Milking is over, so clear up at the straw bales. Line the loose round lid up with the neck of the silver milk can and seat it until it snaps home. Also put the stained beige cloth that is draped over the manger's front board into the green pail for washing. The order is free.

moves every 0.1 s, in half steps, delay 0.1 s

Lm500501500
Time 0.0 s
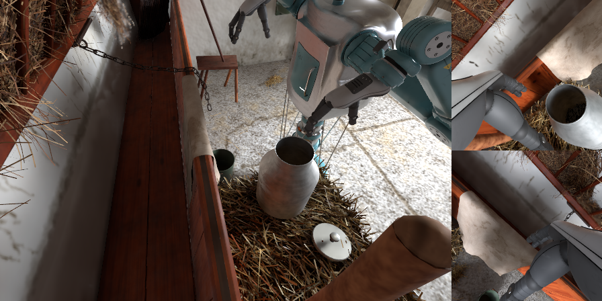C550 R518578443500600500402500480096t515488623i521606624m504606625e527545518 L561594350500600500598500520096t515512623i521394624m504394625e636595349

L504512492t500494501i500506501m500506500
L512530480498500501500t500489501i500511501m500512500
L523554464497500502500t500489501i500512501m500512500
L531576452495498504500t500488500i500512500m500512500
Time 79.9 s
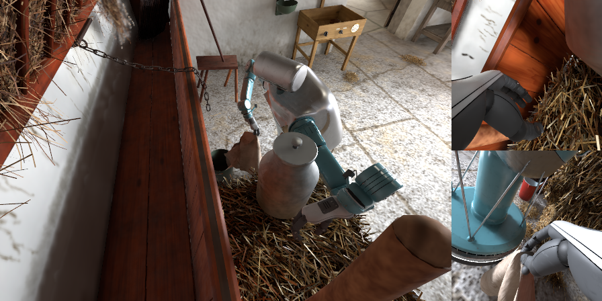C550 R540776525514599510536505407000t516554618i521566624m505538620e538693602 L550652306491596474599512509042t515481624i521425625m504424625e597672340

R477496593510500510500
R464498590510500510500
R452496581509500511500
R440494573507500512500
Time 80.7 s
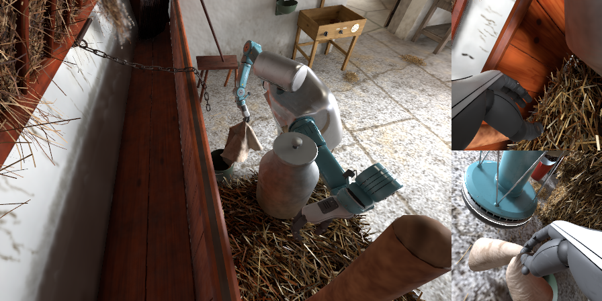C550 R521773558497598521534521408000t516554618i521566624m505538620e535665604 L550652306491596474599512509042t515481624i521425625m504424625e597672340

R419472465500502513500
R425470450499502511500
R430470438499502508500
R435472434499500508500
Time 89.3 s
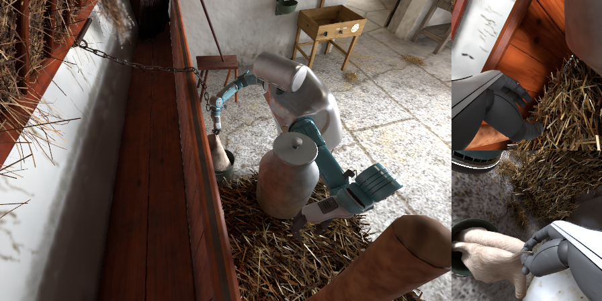C550 R467771526466593516523525406000t516555618i521566624m505538620e524708589 L550652306491596474599512509042t515481624i521425625m504424625e596672340

hold
hold
hold
hold
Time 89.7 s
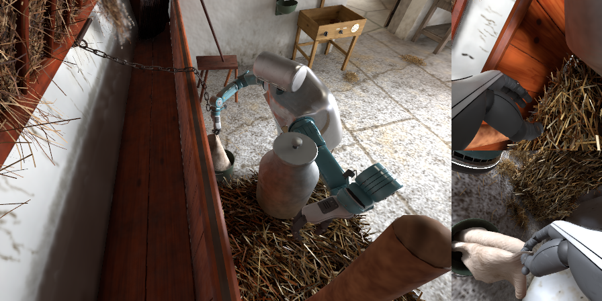C550 R467771526466593516523525406000t516555618i521566624m505538620e524708589 L550652306491596474599512509042t515481624i521425625m504424625e596672340

hold
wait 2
R521496494
R541494488
R556492484
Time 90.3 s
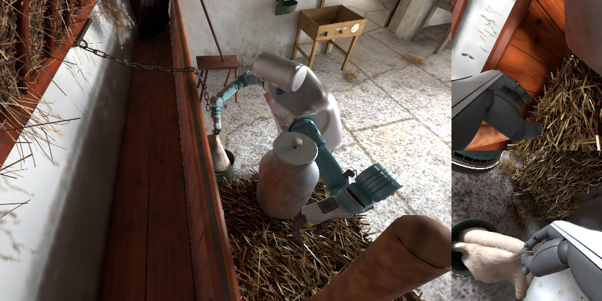C550 R468771526466593516523525406000t516555618i521566624m505538620e525708590 L550652306491596474599512509042t515481624i521425625m504424625e596672340

R565490482
R569490481
R569494481
R566504481
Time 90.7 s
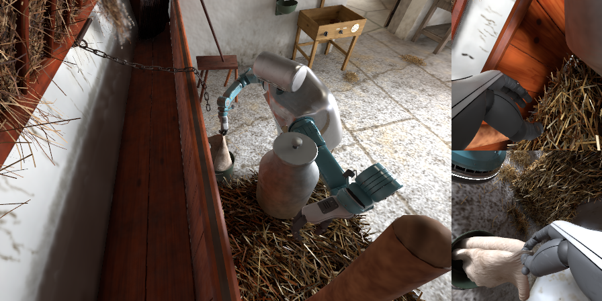C550 R481769522466593517523525406000t516555618i521566624m505538620e529706593 L550652306491596474599512509042t515481624i521425625m504424625e596672340

R561516480499500498500
R535538483
R506558488e506530482
R487566493e499534476
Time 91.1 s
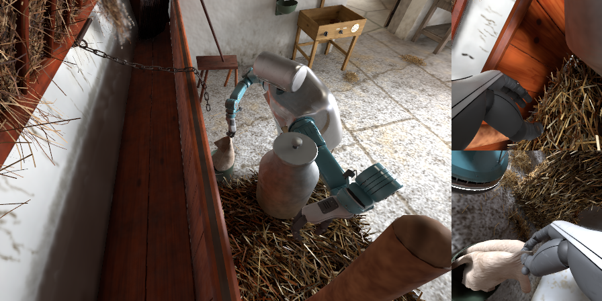C550 R493773518466593516523525406000t516555618i521566624m505538620e533708594 L550652306491596474599512509042t515481624i521425625m504424625e596672340

R479564493e497536474
R479556493e499532476
R483542495e498524481
R490522497e500512490
